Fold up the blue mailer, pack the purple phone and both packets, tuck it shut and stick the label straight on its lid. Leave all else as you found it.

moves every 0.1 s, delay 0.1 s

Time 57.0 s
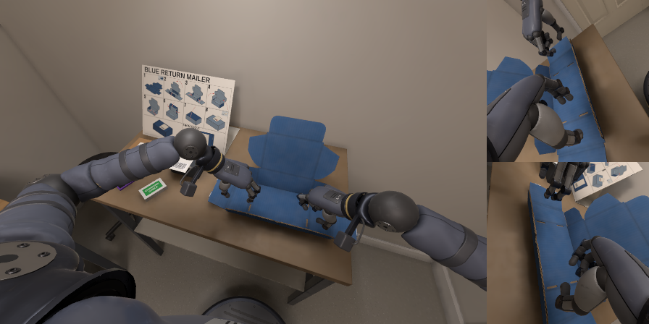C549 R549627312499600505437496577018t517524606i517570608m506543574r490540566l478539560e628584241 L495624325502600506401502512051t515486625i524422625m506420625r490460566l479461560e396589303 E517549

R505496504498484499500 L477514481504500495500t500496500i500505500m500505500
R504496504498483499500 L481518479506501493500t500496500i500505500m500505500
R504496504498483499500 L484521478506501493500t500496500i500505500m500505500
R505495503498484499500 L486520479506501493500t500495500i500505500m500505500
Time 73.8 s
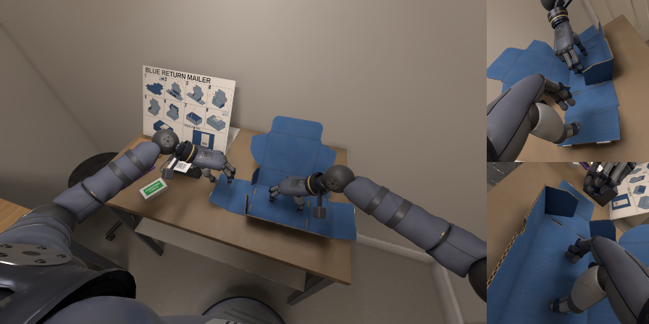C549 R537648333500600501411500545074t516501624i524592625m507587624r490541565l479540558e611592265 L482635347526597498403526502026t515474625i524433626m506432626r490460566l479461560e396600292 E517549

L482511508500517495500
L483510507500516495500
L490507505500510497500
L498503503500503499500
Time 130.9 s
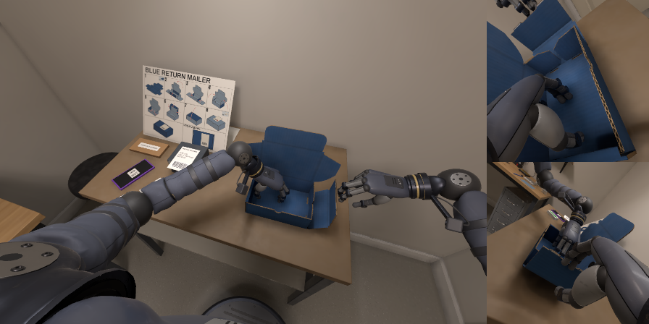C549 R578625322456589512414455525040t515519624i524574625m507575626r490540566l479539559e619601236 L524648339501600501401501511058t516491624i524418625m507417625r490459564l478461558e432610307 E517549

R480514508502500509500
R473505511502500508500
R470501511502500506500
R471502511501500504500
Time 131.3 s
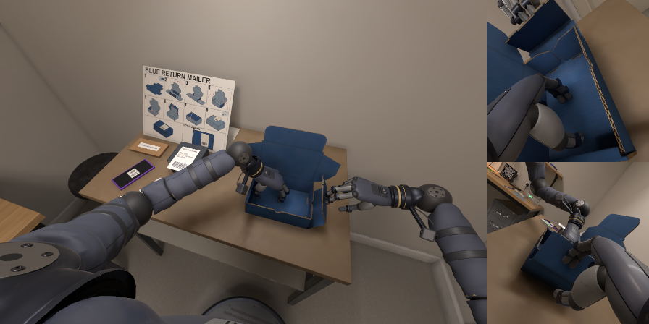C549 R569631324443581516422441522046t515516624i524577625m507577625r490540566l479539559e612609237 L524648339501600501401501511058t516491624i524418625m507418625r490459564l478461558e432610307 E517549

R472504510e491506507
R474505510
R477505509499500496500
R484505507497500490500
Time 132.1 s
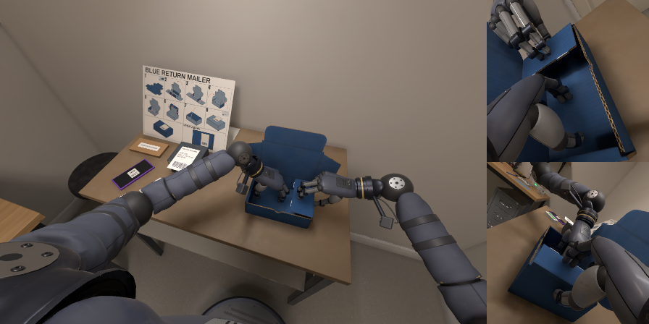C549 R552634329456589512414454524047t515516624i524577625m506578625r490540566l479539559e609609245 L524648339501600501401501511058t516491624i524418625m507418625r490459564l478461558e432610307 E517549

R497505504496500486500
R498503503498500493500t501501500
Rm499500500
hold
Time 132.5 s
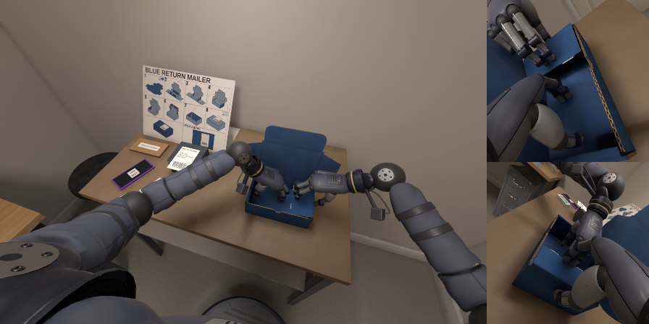C549 R551635329474596508408472526047t515516624i524577625m506578625r490540566l479539559e610606249 L524648339501600501401501511058t516491624i524418625m507417625r490459564l478461558e432610307 E517549

hold
R499506502497500493500i500494500
R498510503495500485500i500488500m501500500
R499511503495500482500t500501500i500495500
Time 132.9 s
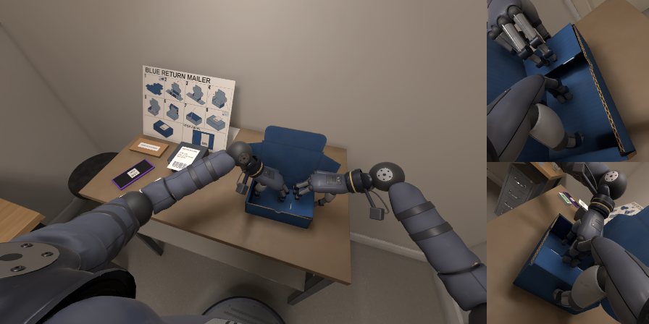C548 R551636329478597506406477527046t515516624i524576625m506578625r490540566l479539559e610605250 L524648339501600501401501511058t516491624i524418625m507418625r490459564l478461558e431610307 E517549

R500512503495500482500t500509499i499501500m500497500r500500499l500500499
R500511503494500483500t500508499i499503499
R501510502494500483500t500508499i500500499m500495499r500500498l500500498
R501509502495500484500i500496499
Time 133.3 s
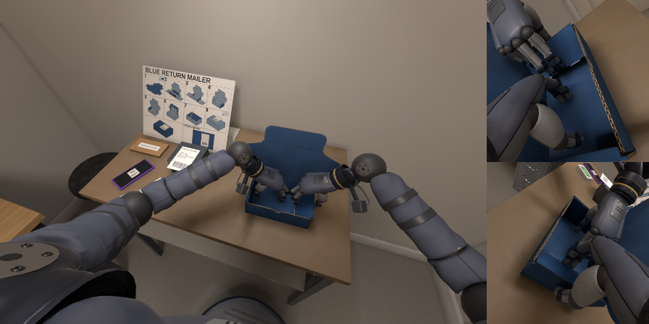C549 R552640329504600498404505527038t515521624i523573625m506576625r490540565l479539559e609601258 L524648339501600501401501511058t516491624i524418625m507418625r490459564l478461558e432610307 E517549

R501508502496500485500t500503500
R502508502497500489500t500503500i500497500m500498500r500500499
R503508502498500494500t500504500i500499501
R505508501m500498501
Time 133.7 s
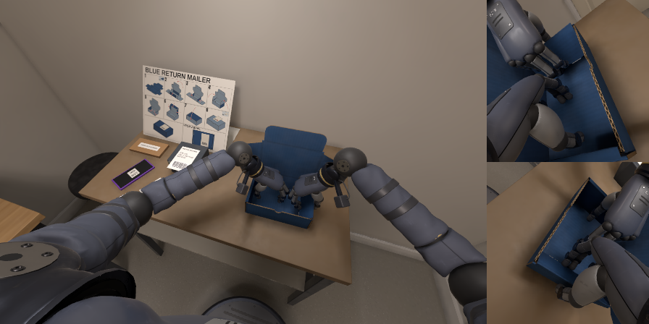C549 R553643329526596492407527527031t515525624i523569624m506572624r490540563l478539557e606599264 L524648339501600501401501511058t516491624i524418625m507417625r490459564l478461558e432610307 E517549

R505507501
R505506501m500499500
hold
Ri500498500
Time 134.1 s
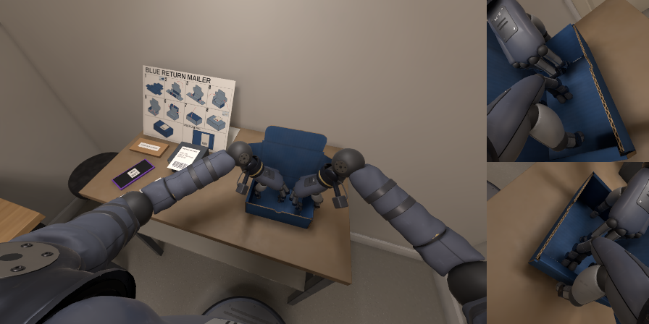C549 R554644328528596492408529526027t516528624i523570625m506571625r490540563l478539557e606599264 L524648339501600501401501511058t516491624i524418625m507417625r490459564l478461558e432610307 E517549

hold
hold
R504501501501500505500
R505496501503500512500
R506493501504500516500t500503500i500496500m500497500
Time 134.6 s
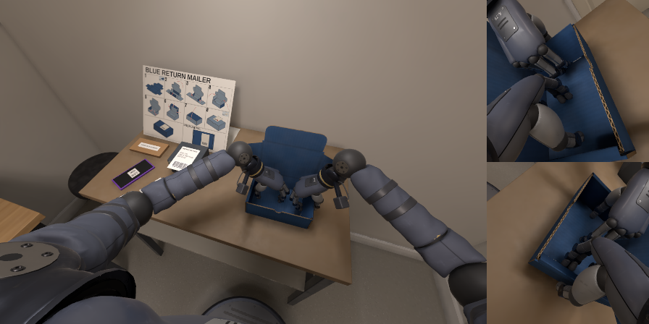C549 R554644328525597493407526527027t516528624i523570625m506571624r490540563l478539557e607599263 L524648339501600501401501511058t516491624i524418625m507417625r490459564l478461558e432610307 E517549

R506492501505500518500t500503499i500495499
R507493501505500518500t500503499i500495499
R506495501505500518500t500503499i499495499m500497499
R506498501505500518500t500502500
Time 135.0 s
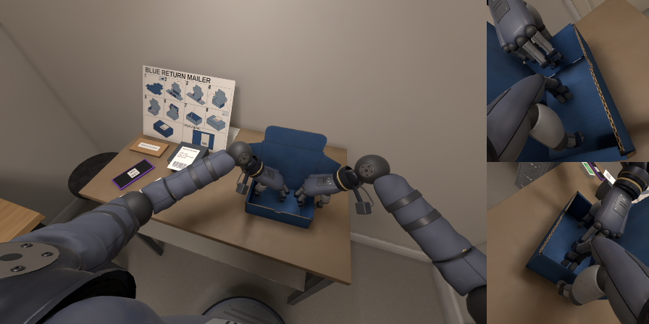C549 R555641328500600500404500527022t516531623i524568625m506569625r490540563l478539557e611602254 L524648339501600501401501511058t516491624i524418625m507417625r490459564l478461558e432610307 E517549

R506500502505501517500e504506483
R505501502504501515500m500498500
R505502502504500514500t500503499i500495499m500497500
R504503502503500510500t500504499i500494499m500496499l500500499
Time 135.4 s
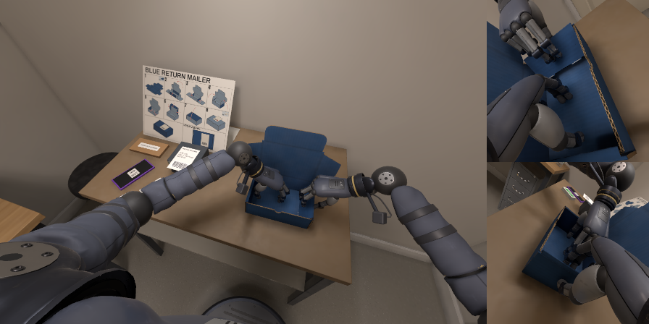C549 R555640328475597507407475527020t516532623i523567625m506568624r490540563l478539557e612605247 L524648339501600501401501511058t516491624i524418625m507417625r490459564l478461558e432610307 E517549

Rt500505499m500495499r500501499
Rt500505499i499493499m500495499
Rt500506498i499493498m499495498l501500499
Rt500508498i499492498m499494498r500500499
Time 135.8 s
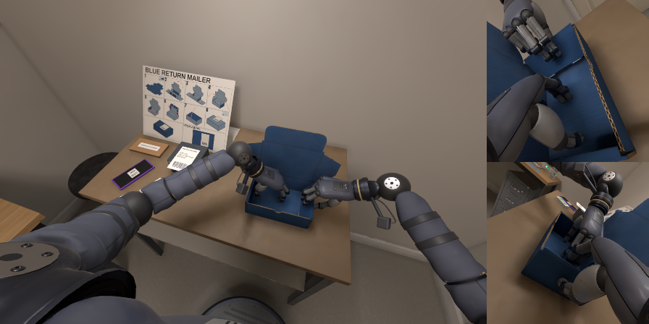C549 R555640328467594509410466526016t516535623i524565625m507566625r490541562l478540557e612606245 L524648339501600501401501511058t516491624i524418625m507417625r490459564l478461558e432610307 E517549

R502503503t501509498i499492498m500493498
R502507503t501510498i499491498m500493498r500500499l500501499
R502511502499500499500t501511497i499490497m500492497
R501515502498500497500t500511496i499489497m499491497r500500499
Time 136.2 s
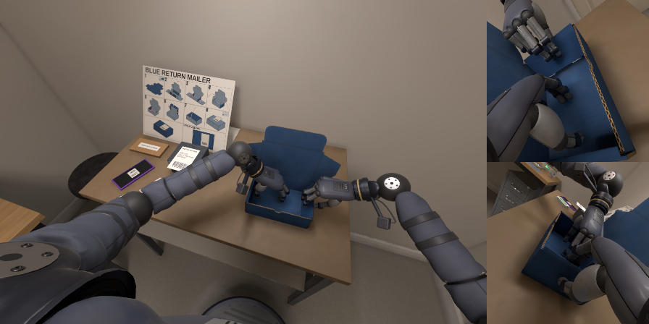C548 R556640328467594510410466526013t516537622i524564625m507565625r490541561l479540556e612607245 L524648339501600501401501511058t516491624i524418625m506417625r490459564l478461558e432610307 E517549

R501518502497500494500i498488496
R501520502496500491500t501512496i498489497l500500499
R501521502495500489500
R501523502495500488500t501513496i499490497m500492497r500500499
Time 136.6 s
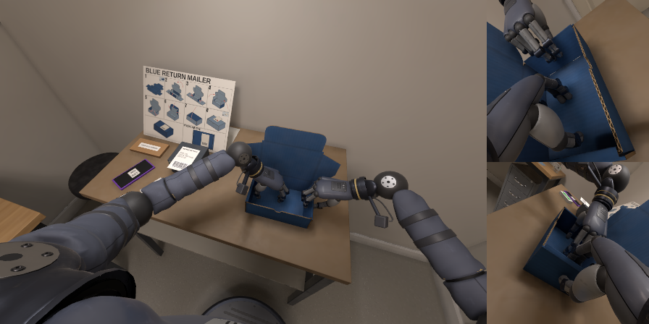C548 R556642329474596508407473526008t516540621i523562625m506562624r490542560l478540555e612606247 L524648340501600501401501511058t515491624i523418625m506417625r490459564l478461558e432610308 E517549

R501523502495501491500
Rt501514494i499492497m500494497
Rt501515494i498491497m499493497l501500499
Rt501516493r500500499
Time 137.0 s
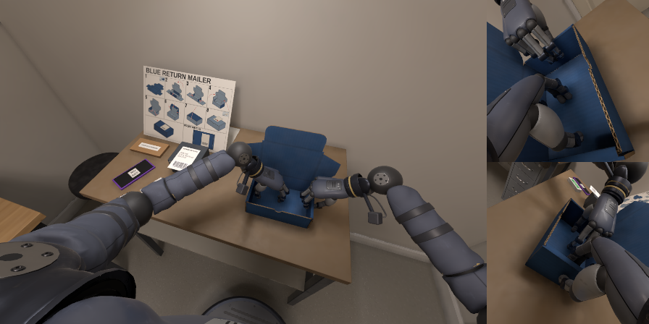C548 R557642329486599507405485527004t517540621i524559624m506560623r490542559l478540554e613604249 L524648340501600501401501511058t515490624i523418625m506417625r490459564l478461558e432610308 E517549

Rt501517493i498490497m499492497l500501499
R501520502495500498500t501509497i499495499m500496499
R501521502495500495500t501500500i501500500m501500500r500499501l500500501
R501521502495501495500t500498500i500502500m501502500
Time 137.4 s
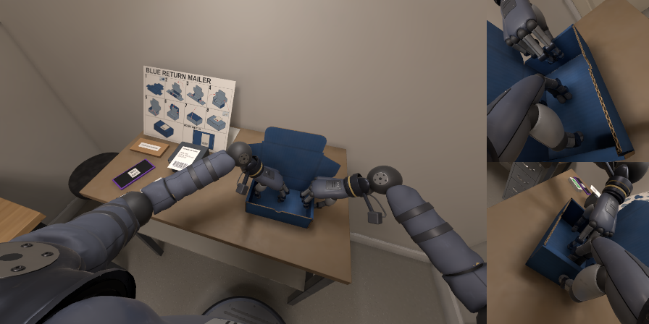C548 R556642329487599506405486526004t517540621i523559625m506559623r490543558l478541553e613604250 L524648340501600501401501511058t515490624i523418625m506417625r490459564l478461558e432610308 E517549

Rt500498500i500503500m500503500
Rt500498500i500504500m500504500
Rm500502500r500500502
Ri500501500r500500503
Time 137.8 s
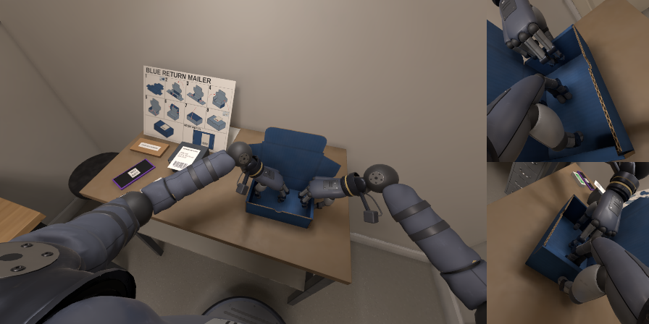C548 R556643329492599506404490527011t517536622i523562625m506563623r490543556l478541554e613603251 L524648340501600501401501511058t515490624i523418625m506417625r490459564l478461558e432610308 E517549

Rt499500500
hold
R503510500495500501500t499489501i500508500m500508501r500499504l500500502 Lt500500501i501499500m500499500
R503496500496500504500t498484502i500510501m500509502r500498510l501498503 Lt500505501i501493501m500493501r500501501l501500501
R500477501497500505500t499486502m500509502r500498508 Lt500511501i500488501m500487501
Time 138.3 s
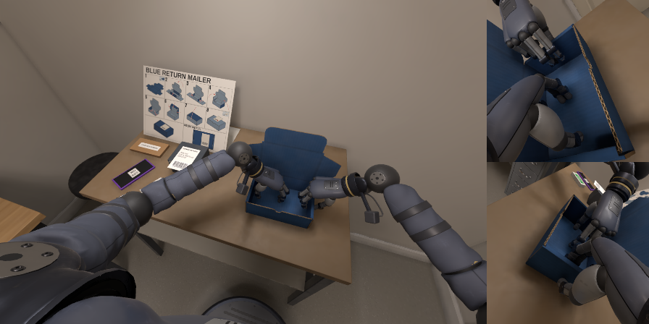C548 R557642328491599505404489527022t516531622i523568625m506568624r490542558l478540555e613603250 L524648340501600501401501511058t515491624i524418625m506417625r490459564l478461558e432610308 E517549

R497457503r500498507l501499503 Lt500513500i500486500m500486500r500500501l500500501
R500459503498503502500i500502500m500502500r500499502 L496511500t499515499i500481499m500488499
R507478503497508502500 L496498500t499516498i500487498m500495499
R511492501497511503500l500500501 L496480500t500515498i500497500
